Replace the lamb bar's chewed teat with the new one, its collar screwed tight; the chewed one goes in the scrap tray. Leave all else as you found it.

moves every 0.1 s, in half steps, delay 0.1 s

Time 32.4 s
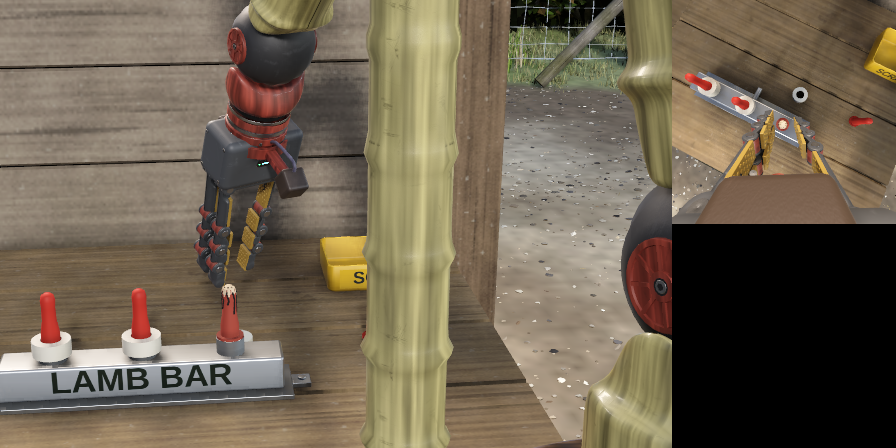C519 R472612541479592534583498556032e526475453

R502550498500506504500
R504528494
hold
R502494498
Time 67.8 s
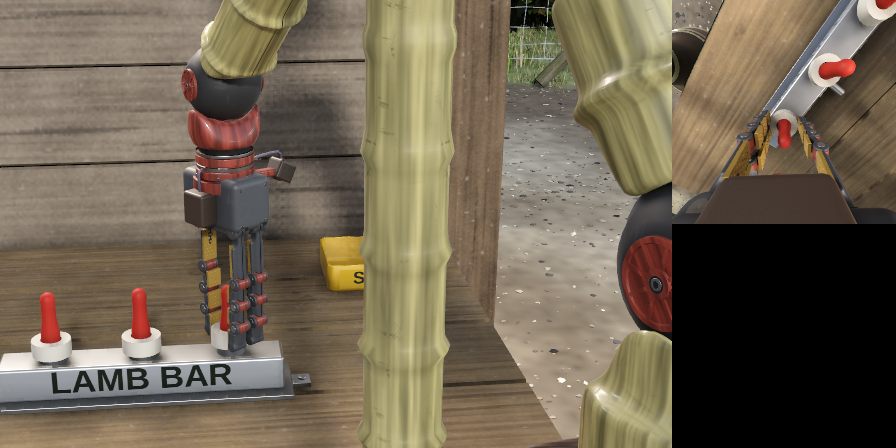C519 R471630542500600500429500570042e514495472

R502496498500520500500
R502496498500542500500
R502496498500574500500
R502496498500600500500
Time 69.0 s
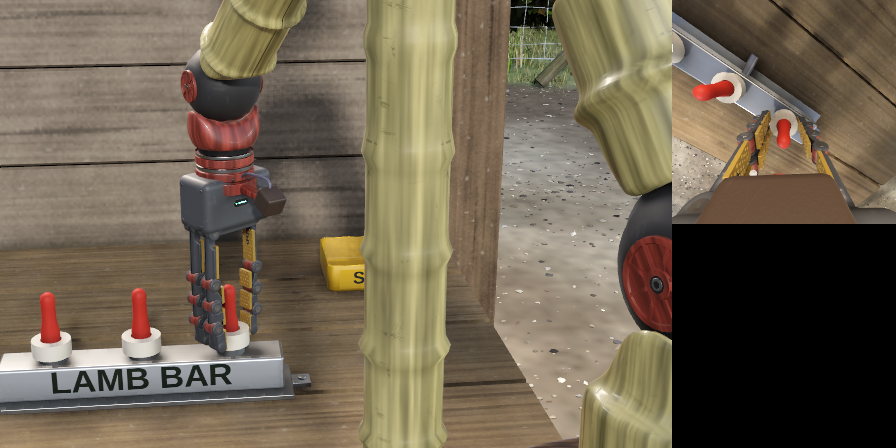C519 R471630542500600500579500561041e514495472

R500496498500616500500
R500496498500616500500
R500496498500618500500
R500496498500618500500
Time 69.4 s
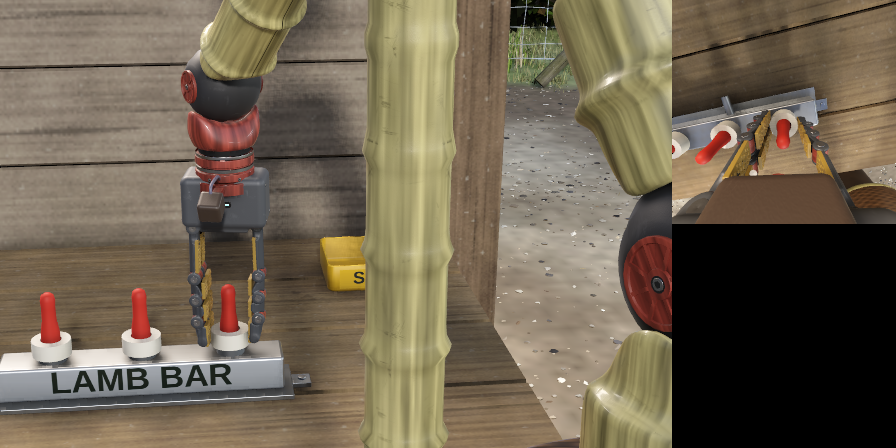C519 R471630542500600500599500484041e514495472

R500496498500618500500
R500496498500618500500
R500496498500618500500
R500496498500616500500
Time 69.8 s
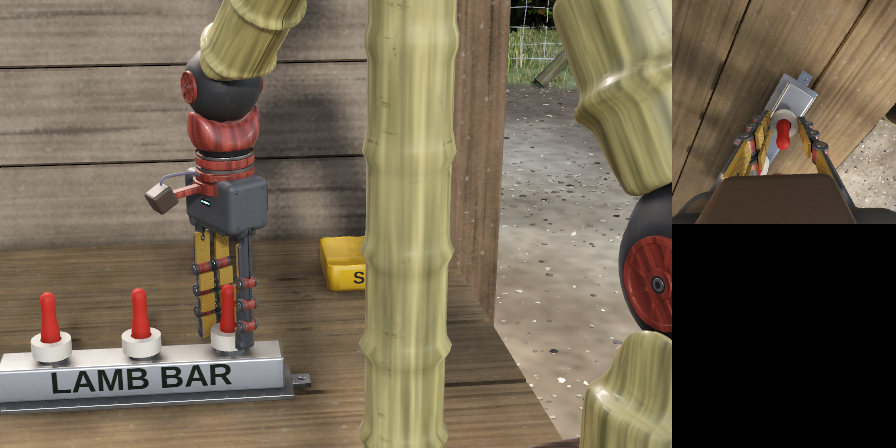C519 R471631542500600500555500417041e514495472

R500496498500616500500
R500496498500618500500
R500496498500618502500
R500496498500610502500
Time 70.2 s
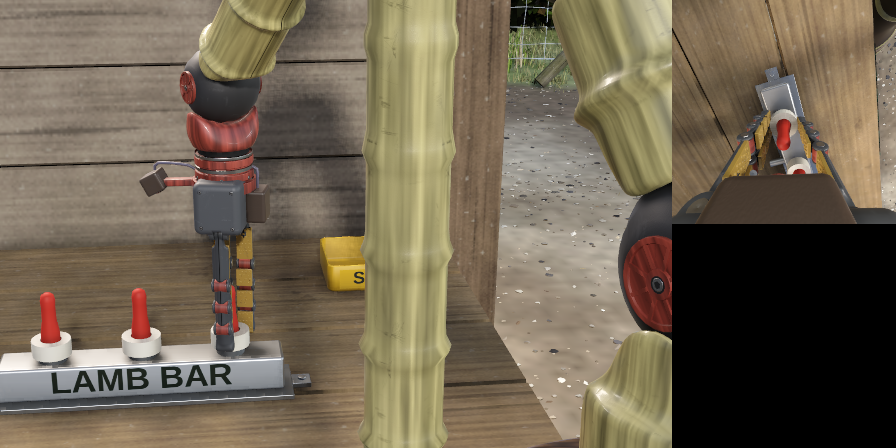C519 R471631542501600500477500403041e514496472

R500496498500572500500
R500496498500530500500
hold
hold
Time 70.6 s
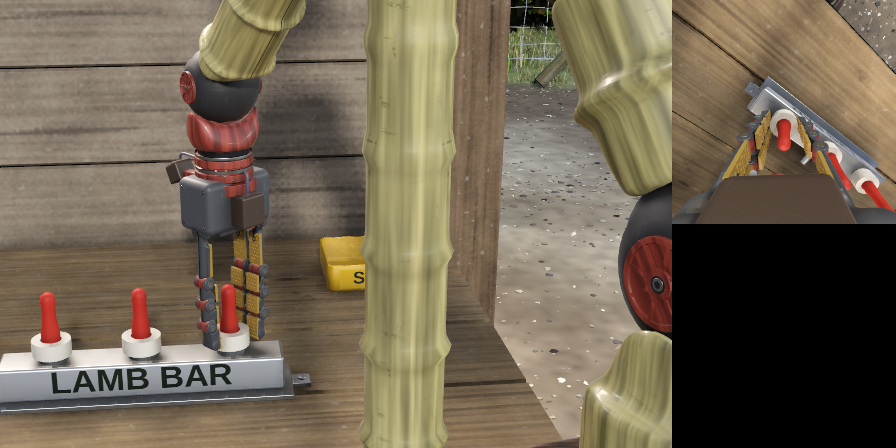C519 R471631542500600500432500427041e514496472

R500496498500498502510
R500496498500498502509
hold
R500496498500494500500
R500496498500478500500
R502496498500458502500
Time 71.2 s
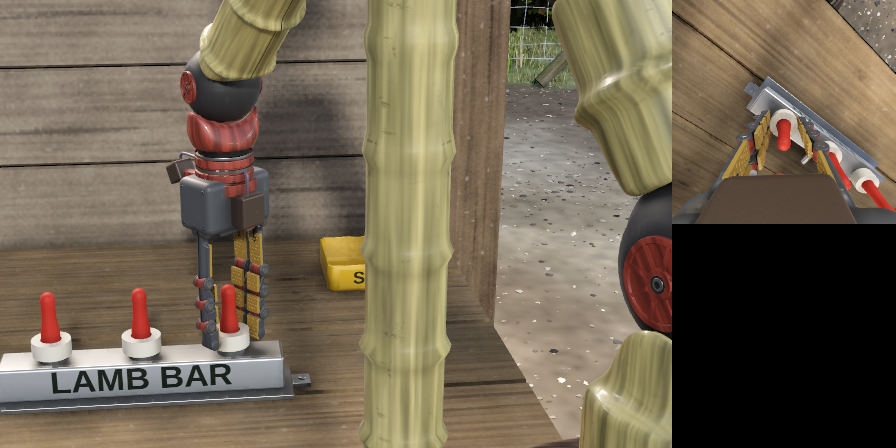C519 R471631542500600500432500427046e514496472

R504494498500428502500
R504494498500404502500
R502496498500390500500
R502498498500388500500
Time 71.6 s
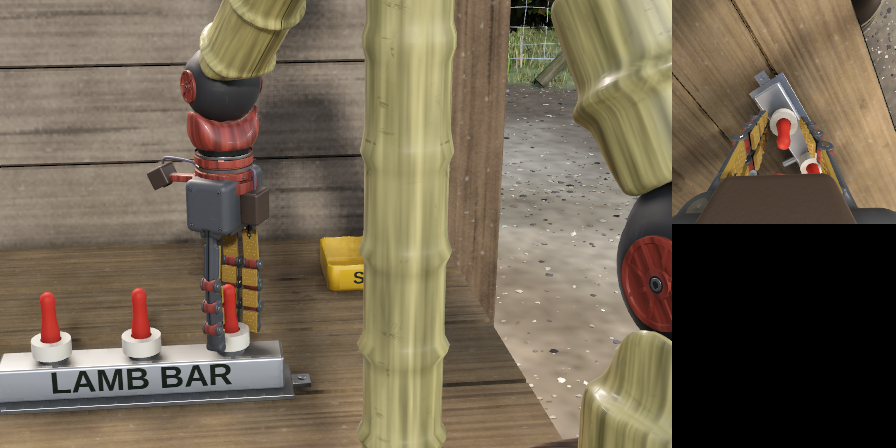C519 R471630542500600500471500404051e514495472

R502496498500388500500
R502496498500388502500
R502496498500388502500
R504496498500388500500
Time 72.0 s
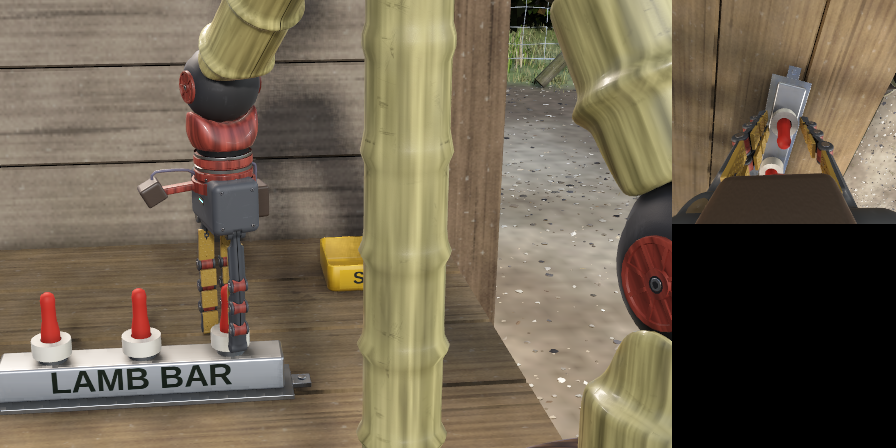C519 R470631542500600500547500412051e514496472

R504496498502388500500
R502496498500388500500
R502496498500388500500
R502496498500388500500
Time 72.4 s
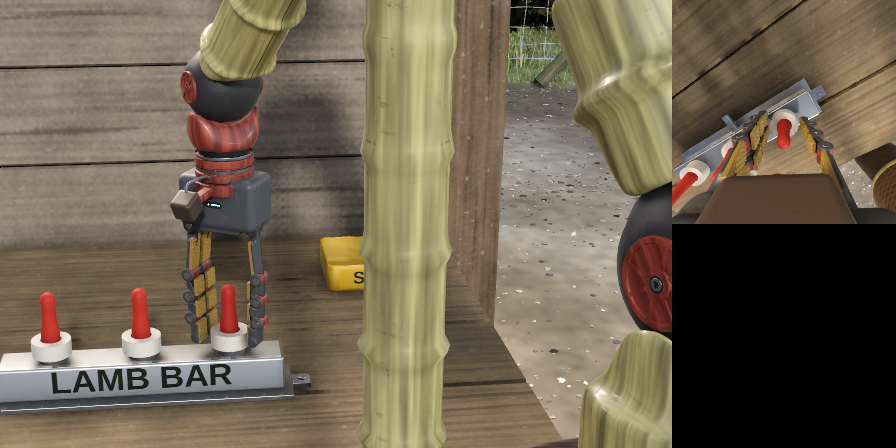C519 R471631542500600500596500471051e514495472

R502496498500388502500
R502496498500388500500
R502496498500388500500
R502496498500388500500
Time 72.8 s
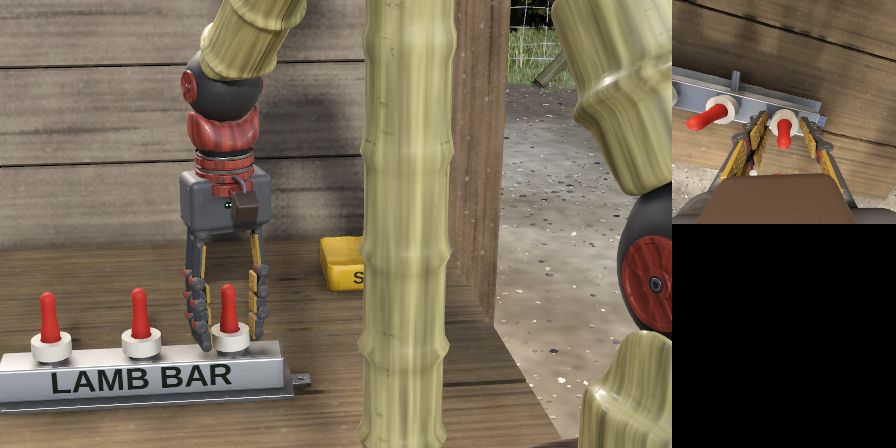C519 R471631542500600500592500538051e514495472

R502496498500388502500
R502496498500388502500
R502496498500388500500
R502496498502388500500
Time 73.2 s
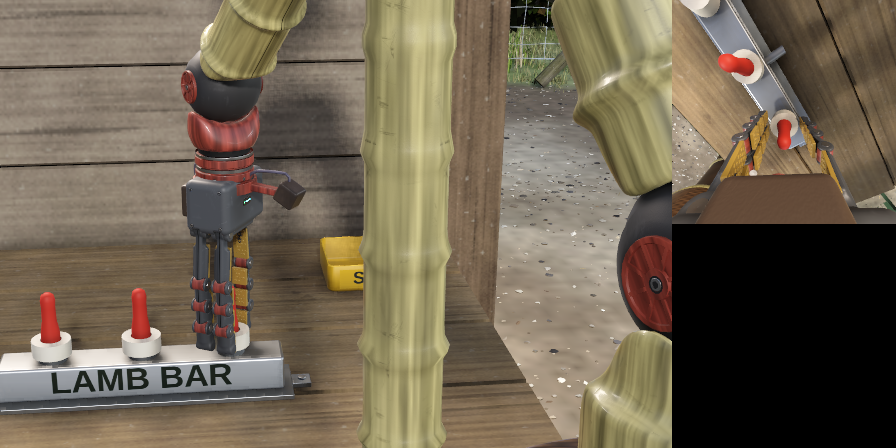C519 R471631542500600500529500596051e514496472

R502496498502388500500
R502496498500388500500
R502496496500388500500
R502496498500392502479
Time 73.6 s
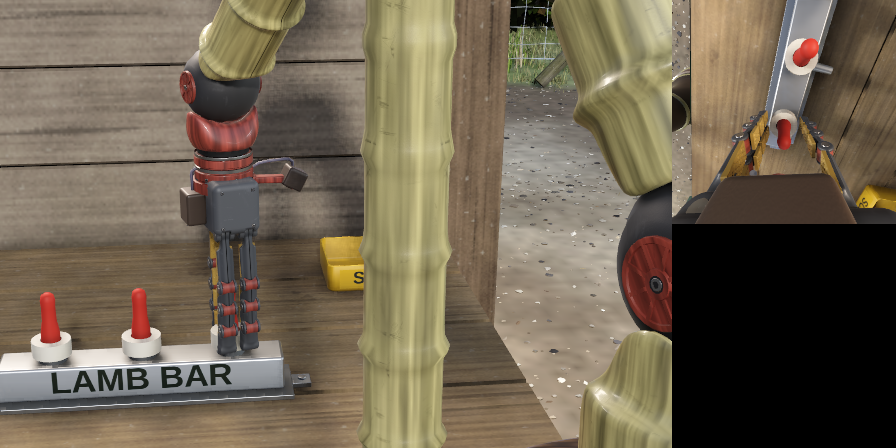C519 R471631542500600500453500588051e514496472

R502496498500416502500
R504496498500444500500
R502496498500472500500
hold
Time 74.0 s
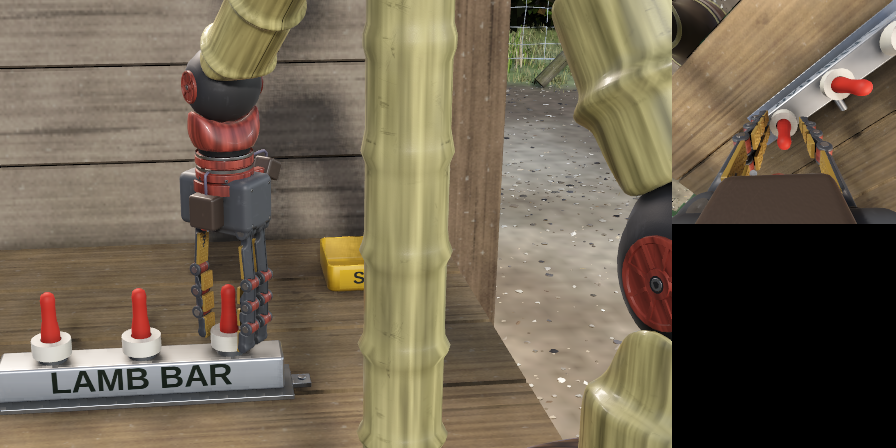C519 R471631542500600500411500546046e514496472

hold
hold
hold
hold
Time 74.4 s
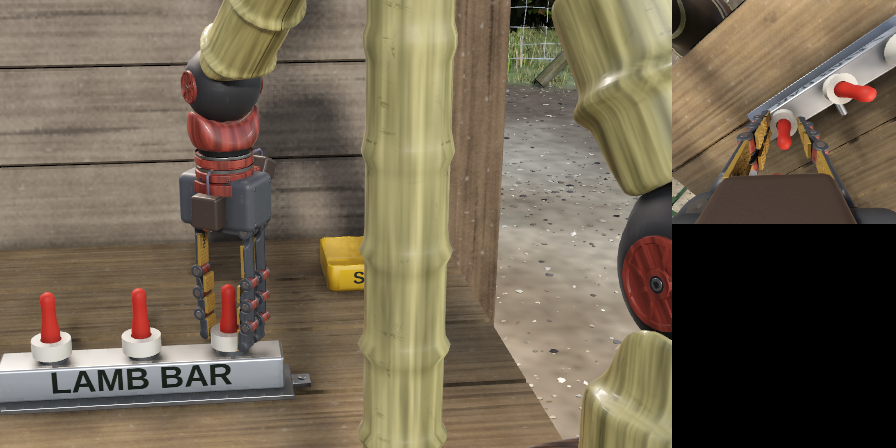C519 R471631542500600500409500542042e514496472

hold
R502496498500520500500
R502496498500542500500
R502496498500574500500
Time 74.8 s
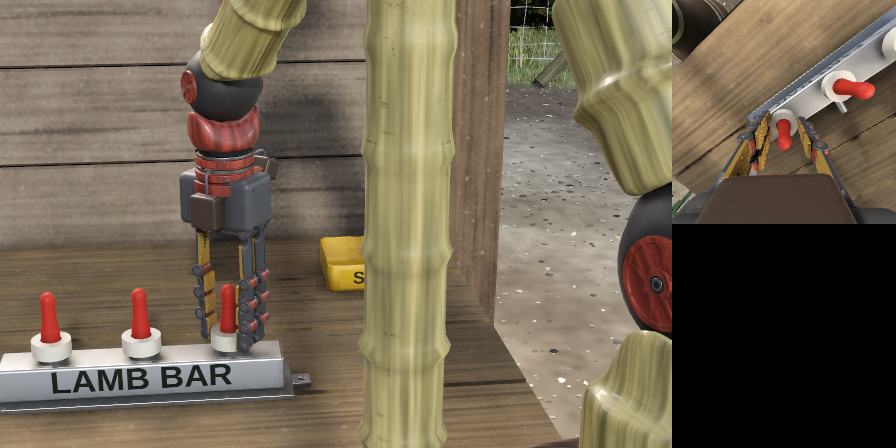C519 R471631542500600500413500550041e514496472

R502498498500596500500
R502498496500610500500
R502498496500612500500
R502498496500614500500
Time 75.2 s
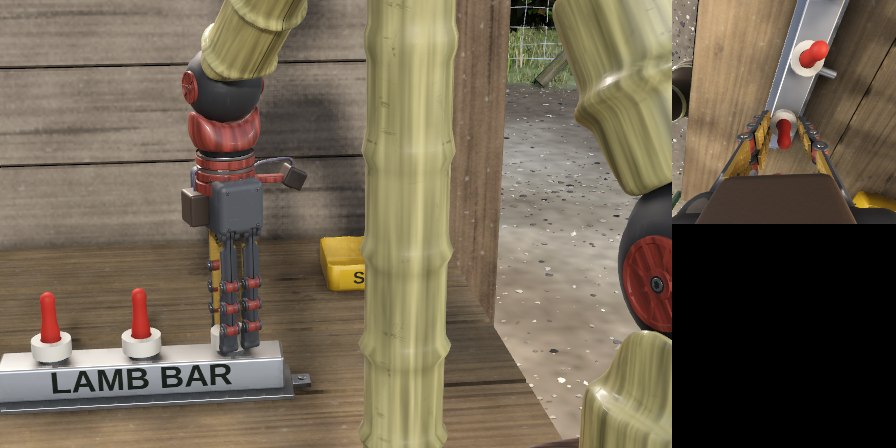C519 R471631542500600500463500593041e514496472

R502498496500612498500
R500498496500612498500
R500498496500612500500
R500498496500614502500
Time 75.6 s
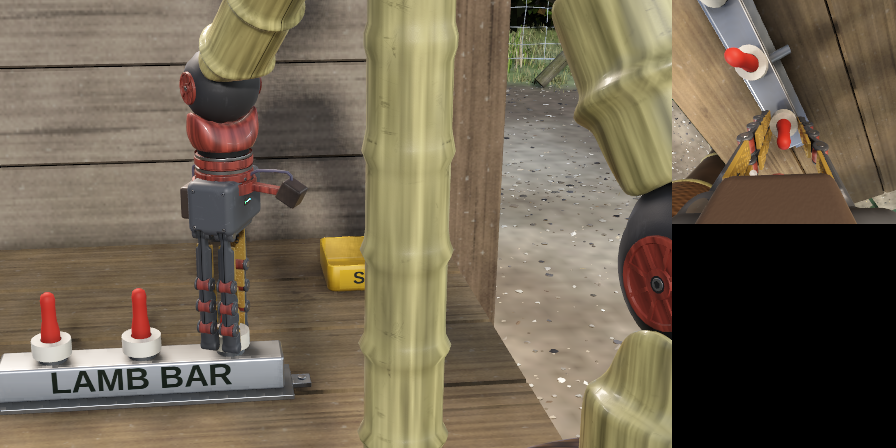C519 R471631542501600500539500592041e514496472

R500500496500614502500
R500500496500614500500
R500500496500612500500
R500500496500612500500
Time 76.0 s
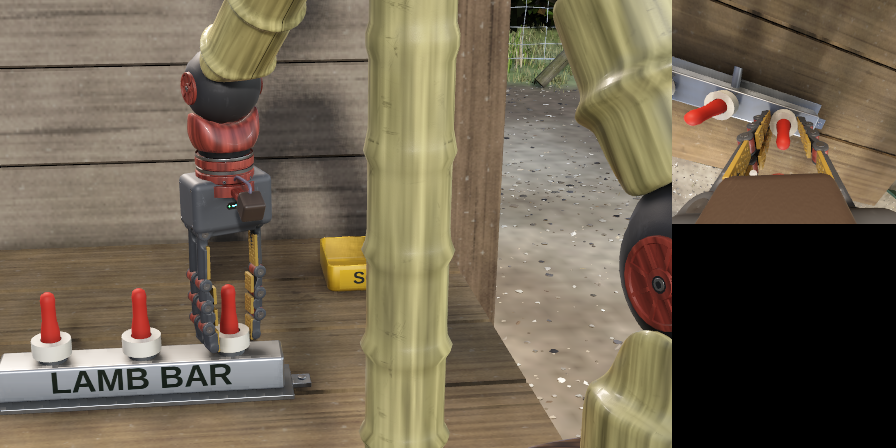C519 R471631542500600500593500536041e514496472

R500500498500612500500
R500500498500614500500
R500500498500614500500
R500500498500614500500
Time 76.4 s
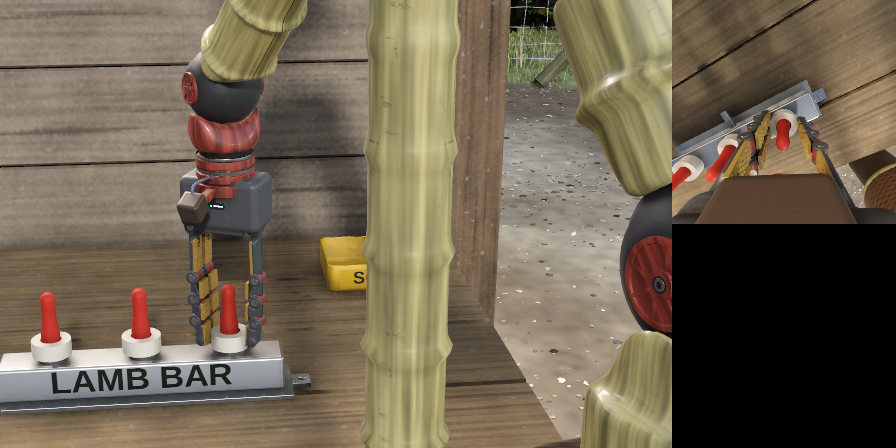C519 R471631542500600500591500460041e514496472

R500500498500610500500
R500500498500602500500
R500500498500590500500
R500498498500578500500
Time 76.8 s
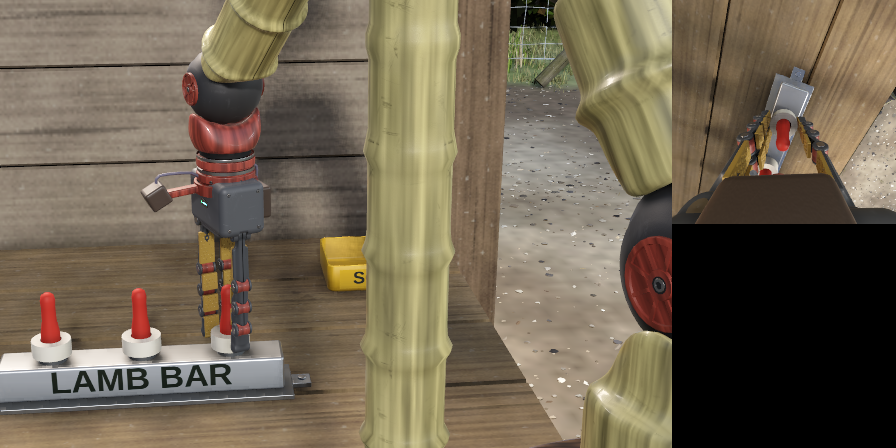C519 R471631542500600500540500409041e514496472

R500498498500572500500
R502498498500564500500
R504498498500556500500
R504498498500550500500
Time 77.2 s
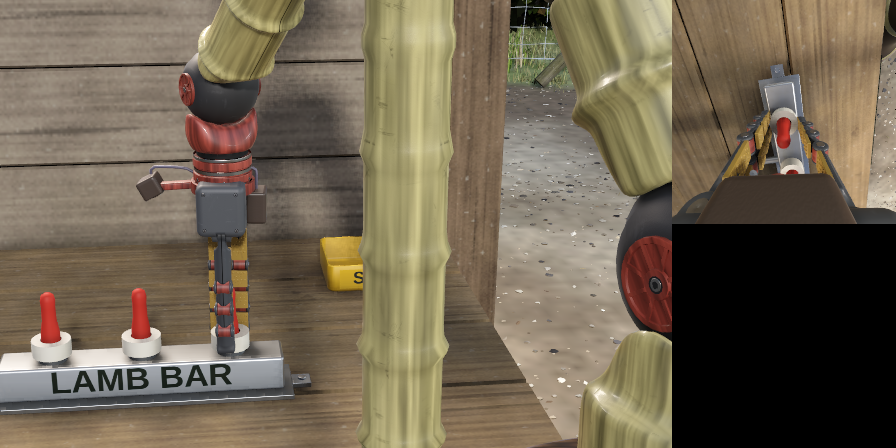C519 R470631542500600500496500400041e514496472

R504498498500546500500
R504498496500544500500
R504498496500538500500
R500498498500524500500
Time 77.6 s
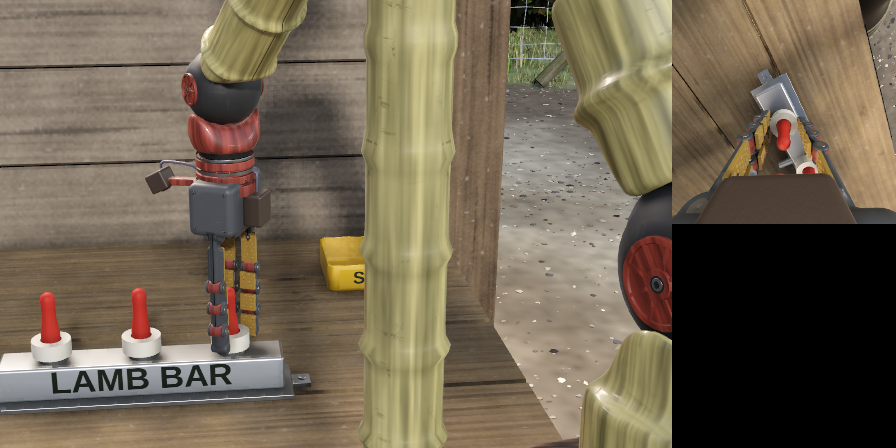C519 R471631542500600500467500406042e514496472

hold
hold
hold
R504498498502502500514
hold
